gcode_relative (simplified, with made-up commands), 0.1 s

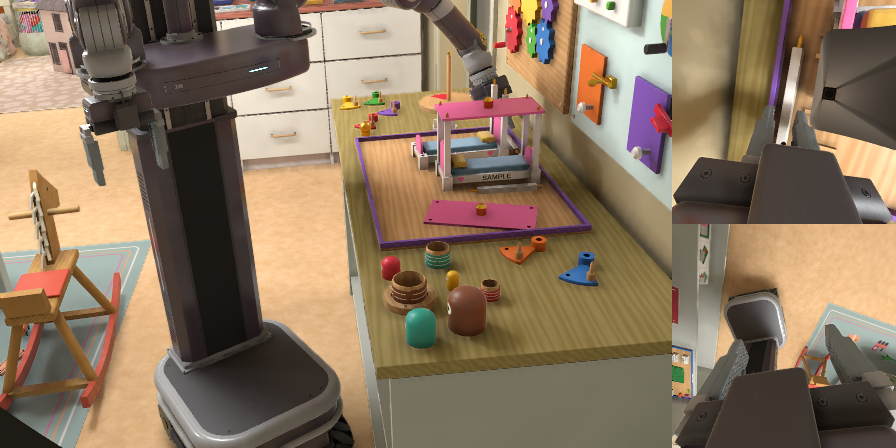R 323 -257 254, 0 0 -100, 0 -100 0, 94. L 173 732 45, 45 11 -89, -47 -82 -34, 24. Base. Camera 1413 -531 667, -77 46 -45, 54 84 -7

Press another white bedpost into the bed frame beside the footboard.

T2 G91 G1 X0.0 Y0.0 Z-3.6
